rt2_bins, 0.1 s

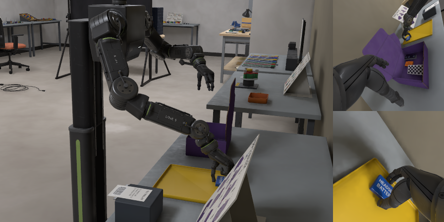R 568 -359 837, 1 -14 -99, 100 1 1, 52, tips 13 7 105, 19 73 105, 5 70 105, -8 34 55, -18 33 50. L 413 171 1048, 12 -14 -98, -66 73 -18, 81, tips 13 11 103, 20 -89 104, 5 -89 105, -8 -34 55, -18 -33 50. Base. Camera 672 -1698 1458, -22 94 -27, 97 24 2

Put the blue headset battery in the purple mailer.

0 128 128 128 128 128 128 116 128 128 128 128 128 128 128 127 128 128 128 128 128 128 128 128 128 128 128 128 128 0 128 128 128 128 128 128 128 128 128 128 128 128 128 128 128 128 128 128
